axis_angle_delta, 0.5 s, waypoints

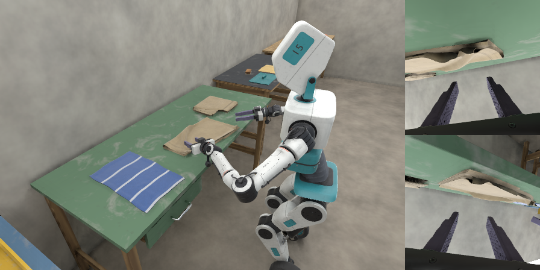R 470 -271 898, 92 33 -20, -34 94 -1, 60. L 624 123 898, 77 -56 -30, 58 81 0, 60. Base. Camera 56 1187 1681, 36 -77 -52, -91 -41 -2

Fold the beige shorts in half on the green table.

right position: 4.9 -2.5 1.6; rotation: 0.10 0.70 -0.71 30.3
left position: -1.5 3.5 2.8; rotation: -0.33 0.63 0.70 28.1
base: 0.0 0.0 0.0
